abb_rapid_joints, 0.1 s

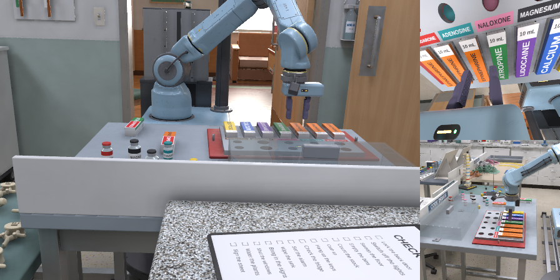R joints -80 45 -56 100 -117 -69 24, 428 361 935, 1 0 -100, 4 -100 0, 33. Torso joints 488. Base. Camera 1495 142 1189, -95 0 -30, -1 100 3
MoveAbsJ [-80.5,45.4,-56.3,100.3,-117.3,-69.0,24.4], vmax, fine, tool0;
g_MoveTo 33.5;
Set_torso [488.1];
Set_base [0.0,0.0,0.0];

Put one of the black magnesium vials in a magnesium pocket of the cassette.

MoveAbsJ [-76.3,43.3,-57.5,99.4,-118.8,-71.6,22.1], vmax, fine, tool0;
Set_base [0.0,-0.2,0.0];
